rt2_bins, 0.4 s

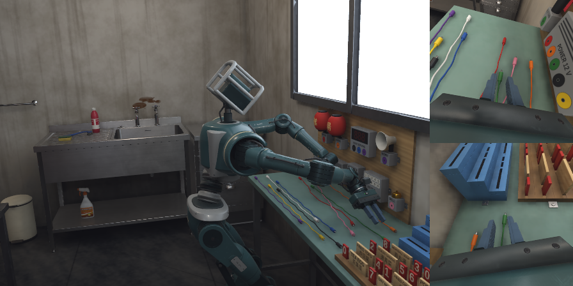R 512 -431 72, 20 -75 -63, -96 -27 1, 27. L 517 138 69, 1 76 -64, 100 -2 -1, 21. Base. Camera -355 -1703 717, 18 96 -22, 98 -19 -4

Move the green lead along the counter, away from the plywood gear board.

0 130 113 95 130 128 124 193 130 143 97 128 128 127 205 128 128 128
